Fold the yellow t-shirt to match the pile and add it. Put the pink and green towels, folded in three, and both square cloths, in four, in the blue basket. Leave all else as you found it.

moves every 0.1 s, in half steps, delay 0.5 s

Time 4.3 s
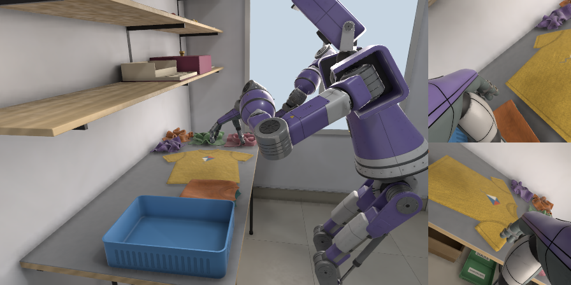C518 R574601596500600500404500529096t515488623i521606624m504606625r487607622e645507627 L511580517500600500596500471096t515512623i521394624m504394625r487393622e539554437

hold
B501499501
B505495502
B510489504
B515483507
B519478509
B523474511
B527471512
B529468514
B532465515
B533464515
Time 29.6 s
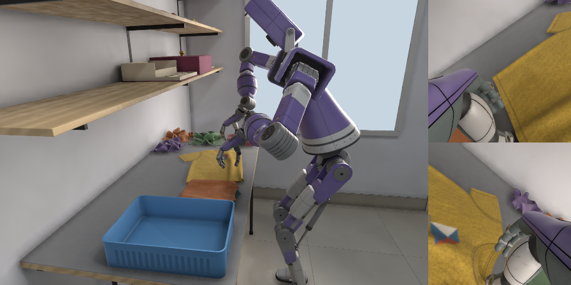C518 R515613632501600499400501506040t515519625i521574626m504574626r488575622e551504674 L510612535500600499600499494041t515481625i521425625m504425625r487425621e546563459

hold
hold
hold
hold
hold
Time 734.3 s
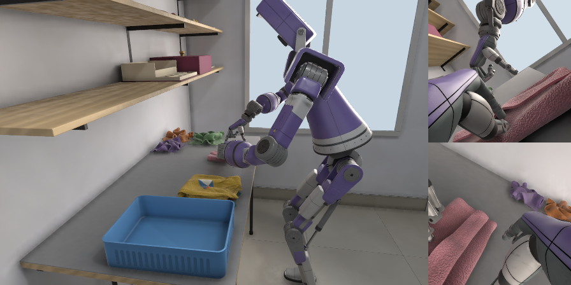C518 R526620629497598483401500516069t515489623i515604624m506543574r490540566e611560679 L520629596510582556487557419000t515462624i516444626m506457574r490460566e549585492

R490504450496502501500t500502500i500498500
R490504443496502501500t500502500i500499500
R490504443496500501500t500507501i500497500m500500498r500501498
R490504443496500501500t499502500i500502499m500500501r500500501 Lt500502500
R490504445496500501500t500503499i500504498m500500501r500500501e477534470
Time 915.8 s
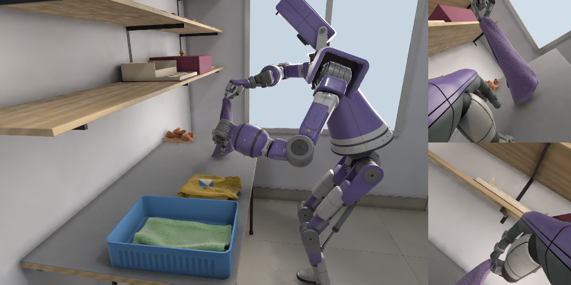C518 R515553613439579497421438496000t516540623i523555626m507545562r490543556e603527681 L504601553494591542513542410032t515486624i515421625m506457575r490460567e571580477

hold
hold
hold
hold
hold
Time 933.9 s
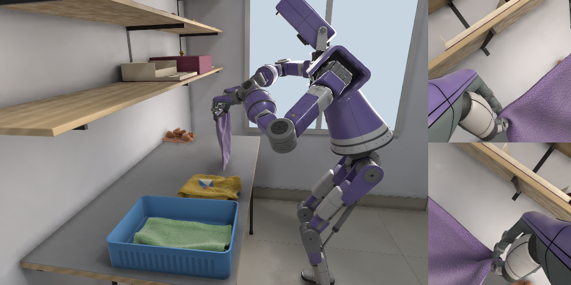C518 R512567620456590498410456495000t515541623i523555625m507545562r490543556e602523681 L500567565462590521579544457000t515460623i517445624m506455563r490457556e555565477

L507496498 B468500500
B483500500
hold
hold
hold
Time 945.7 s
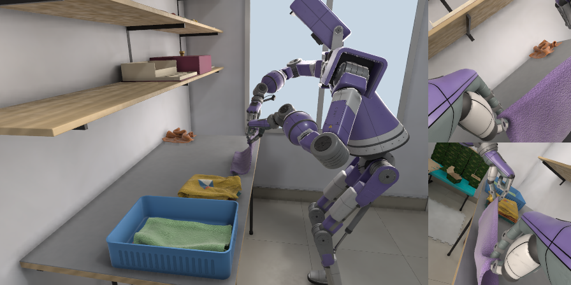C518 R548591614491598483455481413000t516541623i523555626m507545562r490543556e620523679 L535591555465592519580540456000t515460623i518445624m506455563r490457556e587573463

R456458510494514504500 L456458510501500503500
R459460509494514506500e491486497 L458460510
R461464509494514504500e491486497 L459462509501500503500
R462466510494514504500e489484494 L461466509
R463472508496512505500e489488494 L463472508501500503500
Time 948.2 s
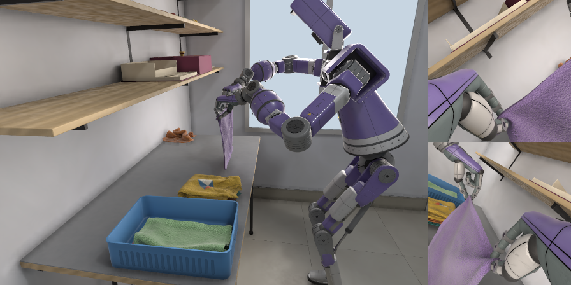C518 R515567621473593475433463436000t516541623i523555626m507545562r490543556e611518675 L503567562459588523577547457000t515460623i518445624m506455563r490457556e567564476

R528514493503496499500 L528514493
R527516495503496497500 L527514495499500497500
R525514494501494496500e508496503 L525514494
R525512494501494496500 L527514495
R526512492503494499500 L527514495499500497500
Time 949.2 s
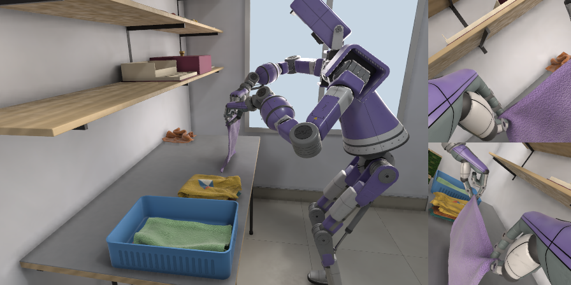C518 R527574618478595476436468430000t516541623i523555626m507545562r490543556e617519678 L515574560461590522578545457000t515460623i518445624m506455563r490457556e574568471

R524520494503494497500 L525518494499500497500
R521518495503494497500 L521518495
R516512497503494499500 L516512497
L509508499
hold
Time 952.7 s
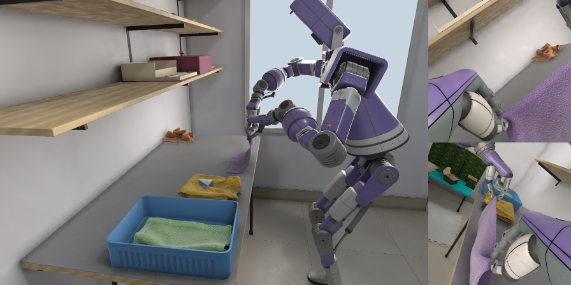C518 R551591613492598483456481412000t516541623i523555626m507545562r490543556e622523680 L539591555464591519580541456000t515460623i518445624m506455563r490457556e590573461

R516518497504496499500 L516520497
R515518499503496497500 L514518497
R511512498503494499500 L510512495
R505510498503494499500 L507510498499500497500
R496510501504498499500 L496510501498500495500
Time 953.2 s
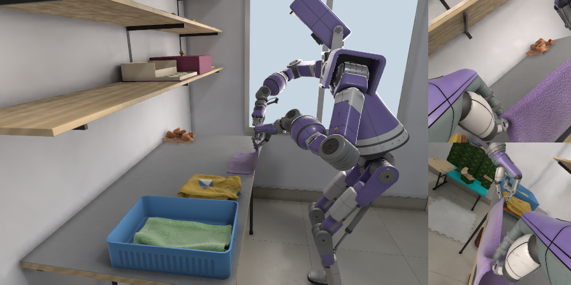C518 R559600611495599487464486408000t514541623i518556626m507545562r490543556e621525679 L546600553466592519581539456000t515460623i518445624m506455563r490457556e598575459

R483508505504500499500 L482508504496500494500
R475508506503500499500 L473506505496500492500
R470508506503500499500 L470506506494500492500
R470510506503500499500 L469508508494500492500
R470512506504500499500 L468510508494500492500
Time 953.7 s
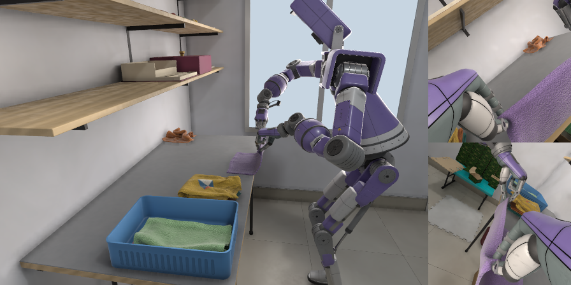C518 R562604611497599490468489406000t514541623i518556626m507545562r490543556e620526679 L549604552468593518582537455000t515460623i518445624m506455563r490457556e599576459

R470514506 L468514508495500490500e467498516
R468518508503500499500 L466516507495500490500
R468522508503500499500e467508484 L465520509495500490500
R466522507504500499500 L465522509495500490500
R468524508504500499500 L466524507494500487500
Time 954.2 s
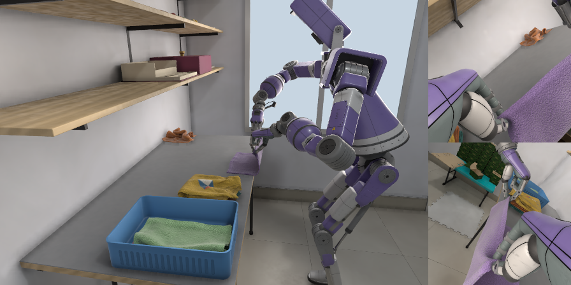C518 R555607612498600492468492406000t514541623i518556626m507545562r490543556e613527676 L542607554475596514584529454000t515460623i518445624m506455563r490457556e593576463

R470526506 L468524508493500489500
R472524507504500499500 L470524506495500490500
R474526508 L472524507495500490500
R475524506504500499500 L473524505493500489500
R477526505 L475526506493500489500
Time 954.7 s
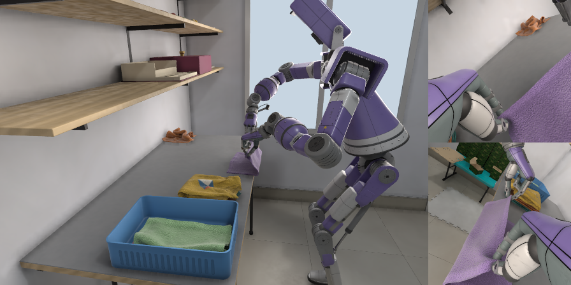C518 R546612614499600496468495405000t514541623i518556625m507545562r490543556e606530672 L533612556484598509586518453000t515460623i518445624m506455563r490457556e585576469

R479526505503500499500 L477526505493500489500
R483526505503500499500 L482524504495500490500
R484524503 L484524503495500490500
R489524502502500501500 L486524503493500489500
R490524503 L489524502493500489500
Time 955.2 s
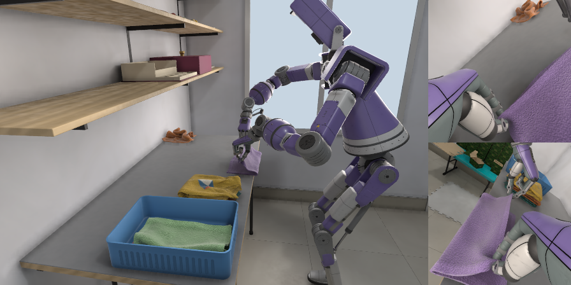C518 R539619616500600498468499405000t514541623i518556625m507545562r490543556e600535668 L526619558495600503587506452000t515460623i518445624m506455563r490457556e579576475

R492522504e491510490 L490522503495500490500
R493520502e491508490 L490518503495500490500
R493514502 L493514502493500491500
R497508501 L496508501496500494500
hold
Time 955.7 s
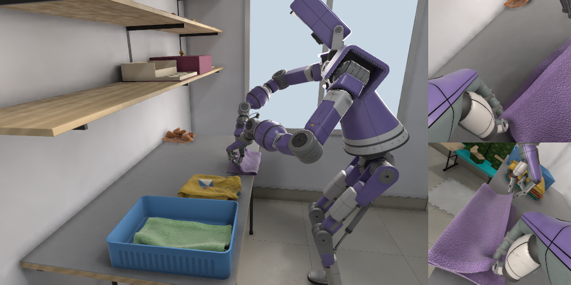C518 R535625616501600500468500405000t514541623i518556625m507545562r490543556e597540664 L522626558505600497587494452000t515461623i518446624m506455563r490457556e575577481

hold
R500500500
L498500499
R493502502 L493500502499500497500
R488502504 L488500504498500495500
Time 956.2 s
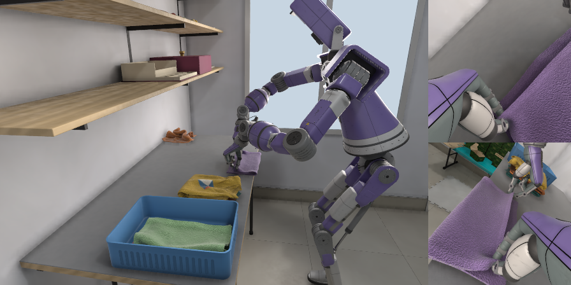C518 R533629617501600500468500405000t514541623i518556625m507545562r490543556e595541663 L520629559512599493587486452000t515461623i518446624m506455563r490457556e573576485

R485502505 L484502503496500494500
R485502507 L482502504496500494500
R485502507 L484502503498500493500
R485502507 L484502503498500493500
R485502507501500503500 L482504502496500494500
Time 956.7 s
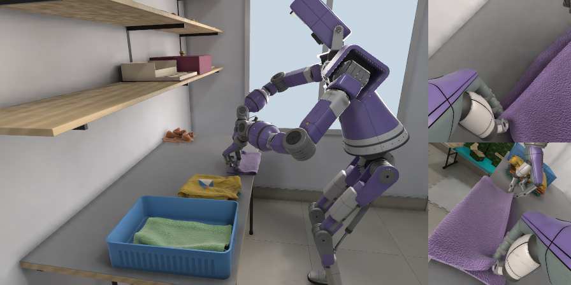C518 R532630617501600500468500405000t514541623i518556625m507545562r490543556e594542662 L519629559514599492586484452000t515461623i518446624m506455563r490457556e572576486

R485504505 L484502503496500494500t502486495i501513495
R492502506t503511496i501485494m500499503r500499502 L489500502t502489496i501510496
R498500506t502501499i499496498m500498507r500499505 L492500499t502490497i501509497
Rt501492501i497505500m500499507r500497507 L494500500t502494498i501505498m500500502r500501502
R501500504t502494501i498503500m500499508r500498507 L496500501t501501500i499498500m500501507r500501505
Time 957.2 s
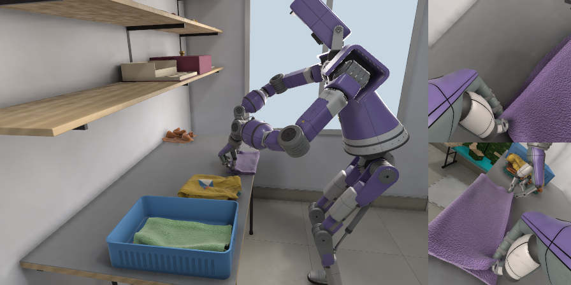C518 R528630619500600500468500405000t514541623i518556626m507545562r490543556e592544659 L515630560520597489585477453000t515461623i518446624m506455563r490457556e568574491

R501500504t502488502i498508500r500499505 L496500501t500510501i498490501m500501506r500502509
R501500503t500496501i499503500r500500503 L495498502t500507501i498493501m500501508r500502507
R501498503t500493500i499507500m500500502 L495498502t500511501i498490501r500501505
R501498504t500499500i500501500r500500501 L495498502t500504500i499497500
R500496506t500494500i500506500 L491498501t501507500i500493500m500500502r500500501
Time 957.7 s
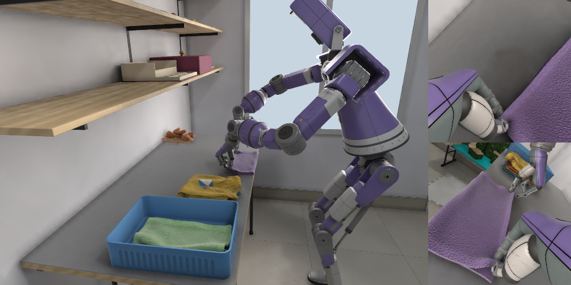C518 R527630620500600500468500405001t515535624i516559625m507544570r490540563e592544659 L512630560522597488585475453000t515461623i517445624m506456565r490458558e567574493

R500494511t500499500i500502500 L485494501t500501500i500498500
R500492513t500495500i500505500 L480492501t500504500i500495500
R501490515t500499500i500501500 L480490503i500498500
R502488513t500496500i500504500 L483488500t500504500i500497500
R500486511t500499500i500502500 L486486497501502503500i500498500e489486496
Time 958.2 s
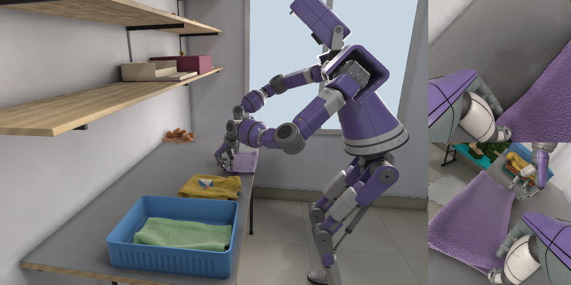C518 R527630621500600500468500405011t515528625i515565625m507543575r490540566e593544660 L511630560522597488585475453012t515473624i515434625m507457574r490460566e566573494

R501482509498500499500t500497500i500503500 L491482495504510506500i500498500e494488481
R504476508496500501500 L495472490507520509500t500502500i500498500
R506470506496498501500t500498500i500502500e510480514 L500466487509526510500
R505462504495498502500t500498500 L499460485509528510500t500502500i500498500
R503460503495498502500 L497458484509526510500
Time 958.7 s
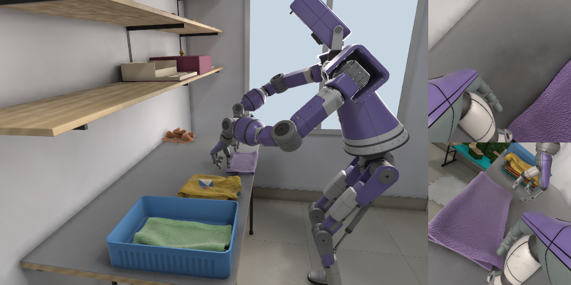C518 R527627625499600500468500405018t515523625i515571626m507543575r490540566e594543661 L506627561521597488585476453019t515477624i515429625m507457574r490460566e563571496

R503462503496496501500t500498500i500502500 L497458486509526512500t500502500i500498500
R505468504496496501500 L498464487509526512500
R503474503496498501500 L498470489509526510500
R501486503 L499484496507516505500
hold
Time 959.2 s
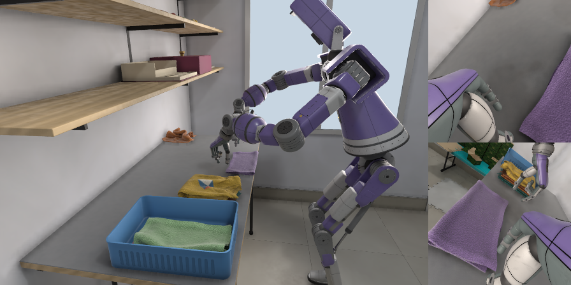C518 R528618626498600496469496405022t515521625i515573626m507543575r490540566e597538665 L505618557510599493574488433023t515480624i515427625m507457574r490460566e564568486

L500500500500500500500
hold
R501502498 L501500498
R509510493497498501500 L504498489502500501500
R517522487 L507494475503500503500i500499500
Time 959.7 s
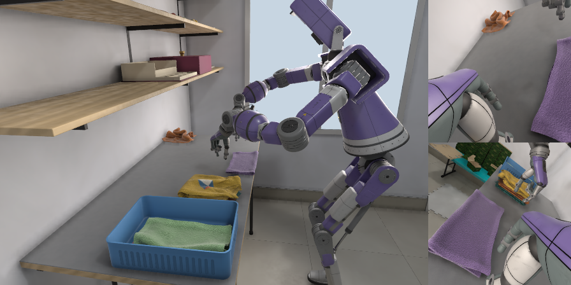C518 R529613627498600494471493405024t515520625i515575626m507543575r490540566e599536667 L504611556502600498562497421025t515481624i515425625m507457574r490460566e565565480

R523530483497496501500 L508492465505500504500
R526532480 L508490460505500504500t501501500
R527534478497498501500e506512502 L509488457505500504500
R527538478496498501500t501499500 L511486451505500504500t500502500i500499500
R526536480496496501500 L512488449505500504500
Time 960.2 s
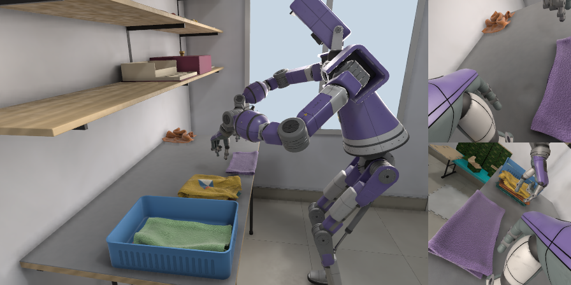C518 R530615625497600492472492404024t515520625i515575626m507543575r490540566e600538667 L505611553501600498562498421025t515481624i515425625m507457574r490460566e566565477

R523534483t500499500 L513488447505500504500
R517532487497496501500 L511486446507500505500
R512528491 L511486446506500502500t500501500i500499500
R506522496 L511486446506500502500
R501518498 L512488449505500504500t500501500i500499500
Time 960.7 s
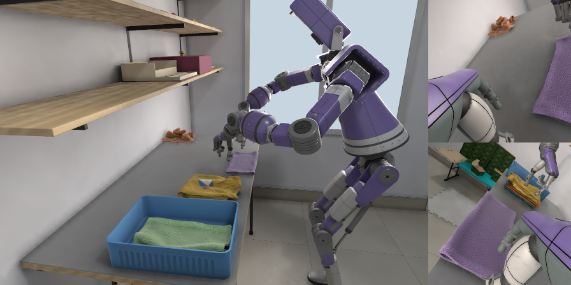C518 R537624619497599489475489404025t515519625i515575626m507543575r490540566e602542667 L508608541497600503562504422027t515482624i515424625m507457574r490460566e573562465

R500514500 L511490451505500504500t500501500
R500512500 L511490453505500504500t500501500i500499500
L509488457505500504500t500501500
Rt500501500i500499500 L507490462505500504500t500501500i500499500
R501508498t500508499i500492499m500500499r500500499 L505492468505500504500t500501500
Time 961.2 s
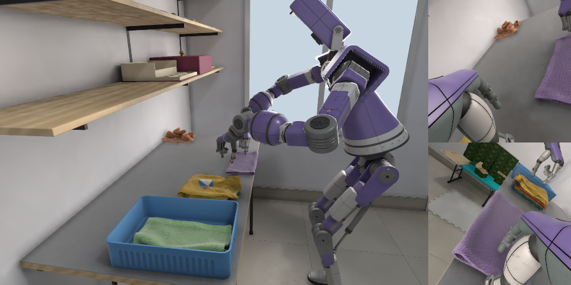C518 R540631617497599488476488404025t515519625i515575626m507543575r490540566e602547666 L510604527493599508562511422029t515483624i515423625m507457574r490460566e581556453

R499508496t500516497i501485497m500500497r500500497 L505496474506500502500t500501500i500499500
Rt501522495i502480495 L504496482505500504500t500501500
R498506493t501520495i502483495m500500497r500500497 L502498488505500504500
R499502496t501513497i502488497m500500497r500500497
R501500498t500508499i501491498m500500497 L499500497
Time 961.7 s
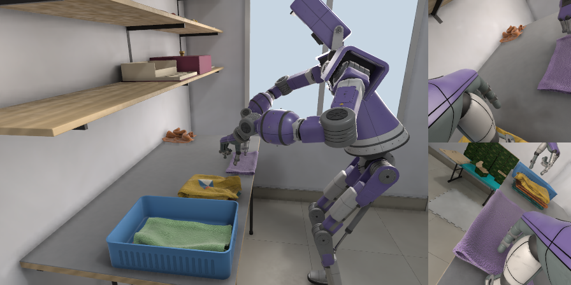C518 R540632617497599489476488404024t516519624i515573625m507543574r490540566e602547666 L513601517489599513561517423030t515485624i515422625m507457574r490460566e589549445

R499500496t500508498i501491498m500500497r500500497
Rt500509497i501489496m500500497r500501497
R498502493t501511497i502488496m500500497
R498502493m500500497r500501498
R498502493i502488496m500500497r500501498
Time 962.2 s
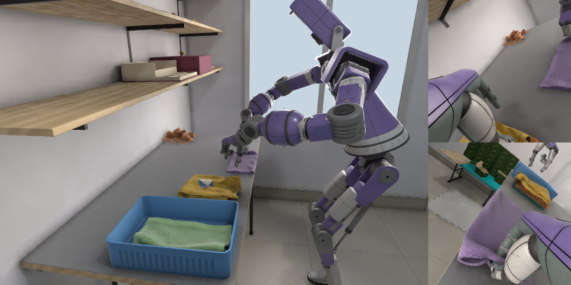C518 R540633616497599488476488404000t516538621i517557622m507543569r490540561e602548665 L513601514487598516561521423031t515485624i515421625m507457574r490460566e591546443

R498502493t501513496i502487495m500501498
R498502493r500501499
R498502493i502486495m500501499r500501499 L500500500
Rr500501499
Rt501514495
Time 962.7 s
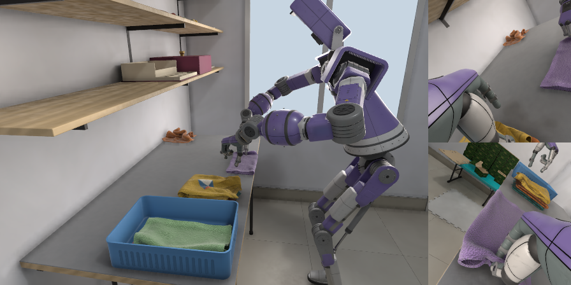C518 R539632615497599488476488404000t516539622i516556623m507543565r490541557e601548665 L513601514487598516561520423031t515485624i515421625m507457574r490460566e591546443

Ri503486494
Rt501515495
hold
Ri502485494
hold
hold
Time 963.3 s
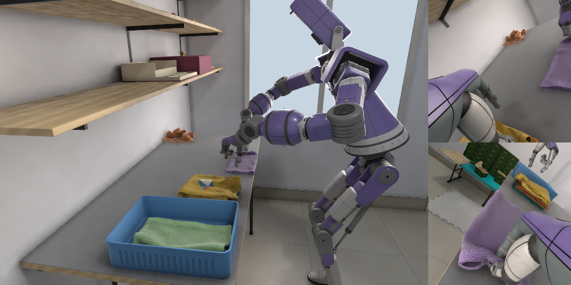C518 R539632614497599488476488404000t517539623i518555624m507544563r490543556e601548665 L513601514487598516561520423031t515485624i515421625m507457574r490460566e591546443

R502496494t501516494e496492499
R500490494e496488501
R500484494498500499500i502484493e497488503
R501482492
R498476493
R498476493
R499474491
R498470489498500499500
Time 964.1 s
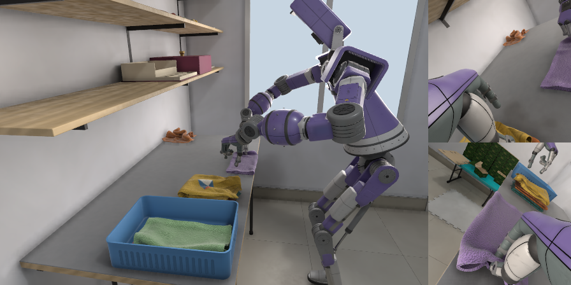C518 R539631613497599488476488404000t517539623i517556624m507544563r490543556e601546665 L513601514487598516561520423031t515485624i515421625m507457574r490460566e591546443

R497468484
R494466481
R495468479
R494470475497498501500
R494472470
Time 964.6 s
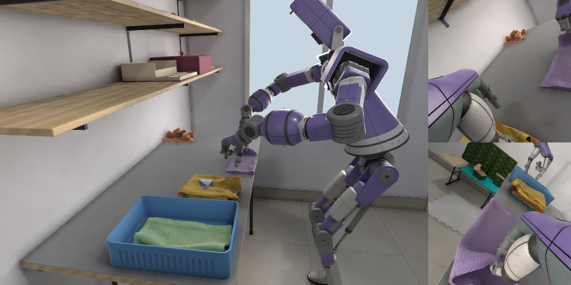C518 R539624611497599487476487404000t517539623i517556624m507544563r490543556e601542667 L513601514487598516561520423031t515485624i515421625m507457574r490460566e591546443

R491474465e484482492
R491476459498500499500e480482491
R492478457497500501500e481486489
R493482461497500501500
R492482468
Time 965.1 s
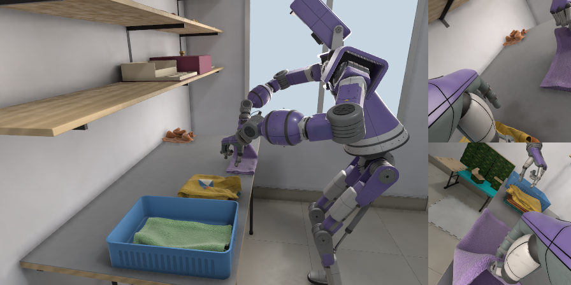C518 R538615605497599486477486404000t517539623i517556624m507544563r490543556e599538667 L513601514487598516561520423031t515485624i515421625m507457574r490460566e591546443

R498494482498500499500
R498498493
hold
hold
hold
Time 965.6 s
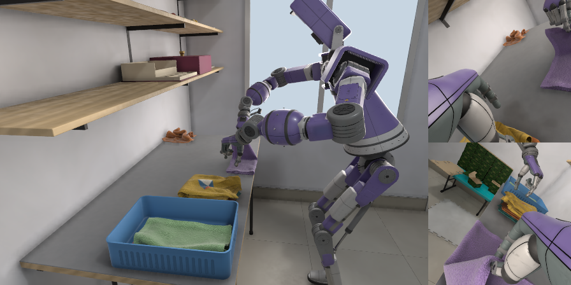C518 R535610595496599485477484404000t517539623i517556624m507544563r490543556e594535664 L513601514487598516561520423031t515485624i515421625m507457574r490460566e591546443

hold
hold
R501502503
R503506514
R505514527502502501500
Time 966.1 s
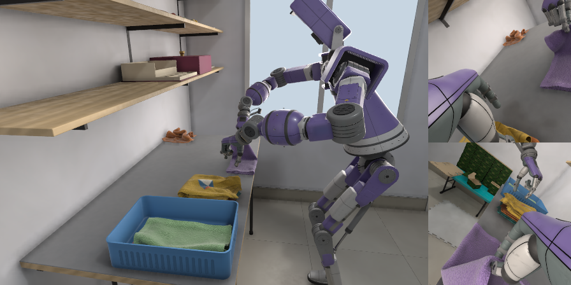C518 R535610594497599484477484404000t517539623i517556624m507544563r490543556e594535663 L513601514487598516561520423031t515485624i515421625m507457574r490460566e591546443

R506518536503502499500
R507520539503500499500
R507522539
R506526536502500501500
R506526532504500499500e507504505
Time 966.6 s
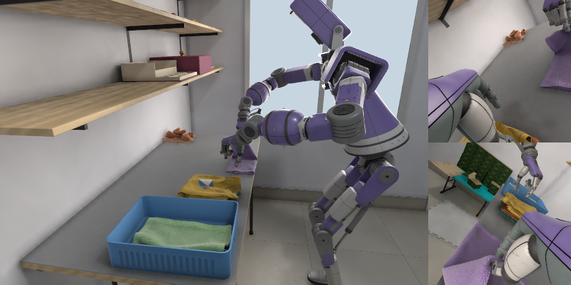C518 R536611597496599484476484404000t517539623i517556624m507544563r490543556e596536665 L513601514487598516561520423031t515485624i515421625m507457574r490460566e591546443

R507528528e504504501
R505528523504500499500
R505530521
R504530518503500499500
R503526516503500499500
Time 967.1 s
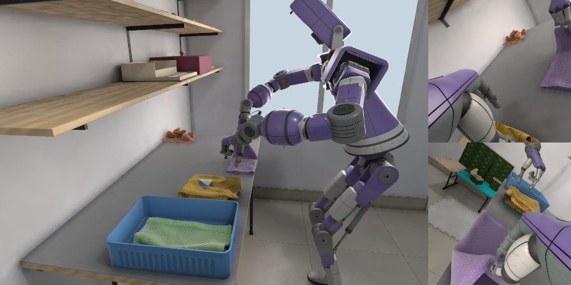C518 R538617607497599487476486404000t517539623i517556624m507544563r490543556e599539667 L513601514487598516561520423031t515485624i515421625m507457574r490460566e591546443

R503522514504500499500
R502518511
R502518511503500499500
R503518510503500499500
R502514507504500499500
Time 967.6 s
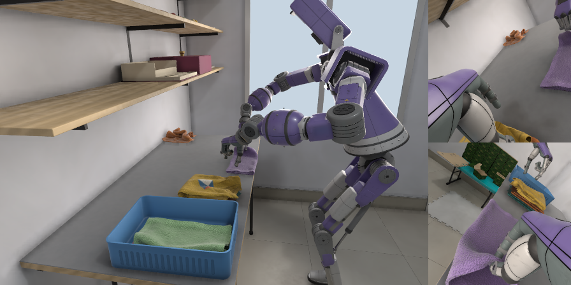C518 R539625612498599489476489404000t517539623i517556624m507544563r490543556e600542666 L513601514487598516561520423031t515485624i515421625m507457574r490460566e591546443

R500510506
R500506506t500511496i501488496m499500502r500499502
R502502505t499501499i499499499m499499504r500499505
R502498507t498493501i498507501m499499509r500498509
R502498507t499494501i499506501m500499506r500498508
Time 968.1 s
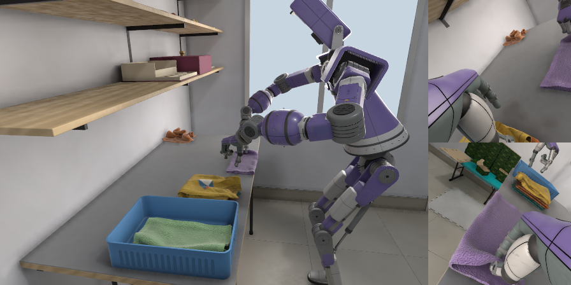C518 R540630615498600492476492403000t517539623i517556624m507544563r490543556e600544666 L513601514487598516561520423031t515485624i515421625m507457574r490460566e591546443

R502500507t500488501i499511501r500499505
R502500507t500495501i499504501m500500502r500500502
R500500506t500493500i499507500m500500502r500500501
R500500506t500499500i500501500m500500502
R502500505t500494500i500506500m500500502
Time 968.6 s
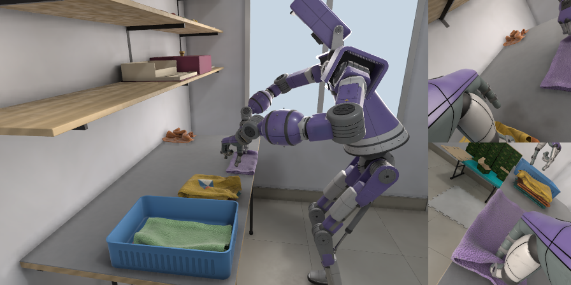C518 R540630617498600493476493403003t515534624i516561625m506543570r490541564e601544666 L513601514487598516561520423031t515485624i515421625m507457574r490460566e591546443

R502498505t500499500i500501500
R497490501503500499500t500494500i500506500m500501501
R493480495504500499500t500499500i500501500e489478500
R491476490504500499500t500493500i500506500
R491476490504500499500t500499500i500501500
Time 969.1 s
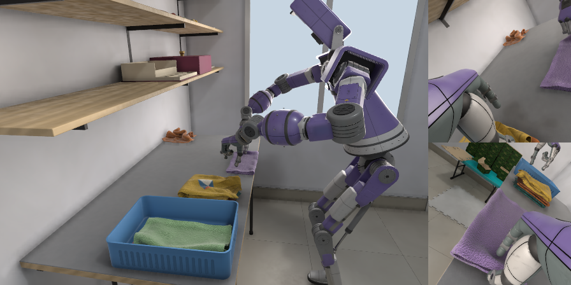C518 R540630618498600493476493403015t515526624i515568626m506543573r490540566e602544666 L513601514487598516561520423031t515485624i515421625m507457574r490460566e591546443

R490476492505500498500t500494500i500506500
R490474492505500498500t500499500i500501500
R491474490504500499500t500494500i500506500
R493476491504500499500t500493500i500507500
R495486496
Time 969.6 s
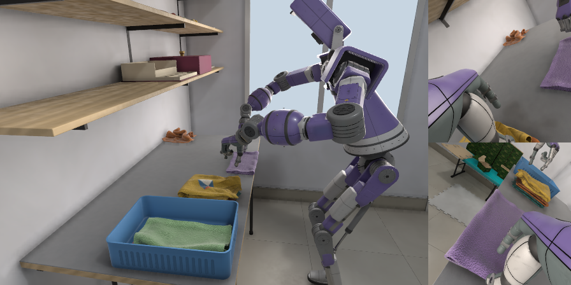C518 R539625617499600496476496403025t515519624i515574626m506544574r490540566e600540667 L513601514487598516561520423031t515485624i515421625m507457574r490460566e591546443

hold
hold
hold
R497518490
R495538483
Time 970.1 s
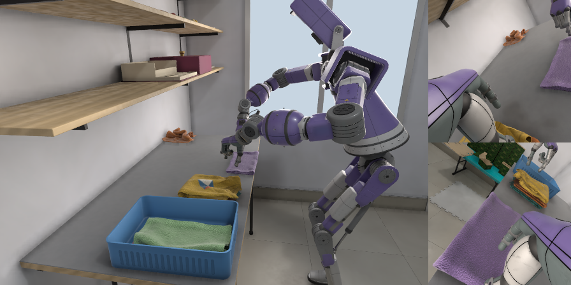C518 R537619615500600500476500403036t515512624i515582626m506544574r490540566e598535666 L513601514487598516561520423031t515485624i515421625m507457574r490460566e591546443

R496548482e481524481
R497542486
R499532491
R499522497
R500514500
R500512500
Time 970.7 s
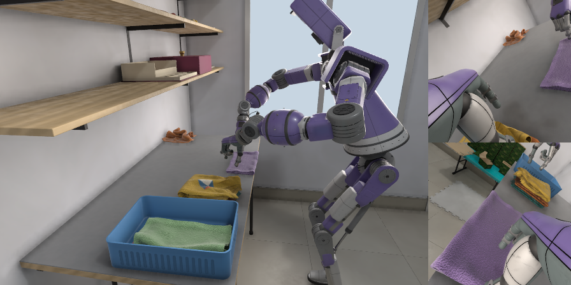C518 R536624614500600500476500403038t515511624i515583626m506544574r490540566e596538664 L513601514487598516561520423031t515485624i515421625m507457574r490460566e591546443

hold
Rt500502500i500499499
R501504498t500506500i500497500
R501504496t501516499i501488499m500500498r500500498
R499504496t502524496i502479497m500500497r500500497
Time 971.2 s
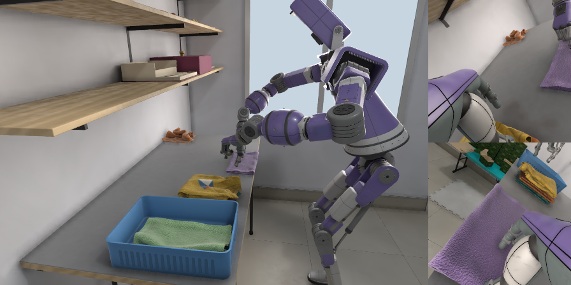C518 R536631612500600500476500403038t515511624i515583626m506544574r490540566e594543661 L513601514487598516561520423031t515485624i515421625m507457574r490460566e591546443

R499504496t502525495i502477496m500500497
R500504494t502521495i502481496m500500497r500500497
R500502494i501488497m500500497r500500497
R500500494t500505500i500495499m500500497
R499500496t499503500i499498500m500500497r500500497
